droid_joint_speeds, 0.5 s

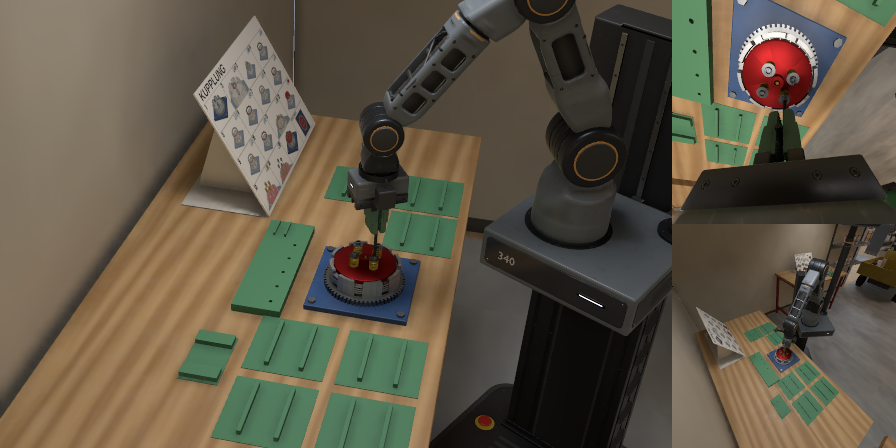R joints 42 17 126 0 37 78, 326 -239 156, 0 1 -100, -87 50 1, 4. Torso joints 591. Base. Camera 1421 600 1088, -63 -54 -56, -67 74 4

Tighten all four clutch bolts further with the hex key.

[0.00, -0.04, -0.05, -0.01, 0.09, -0.38, 1.00, 0.000, 0.000, 0.000, 0.000]
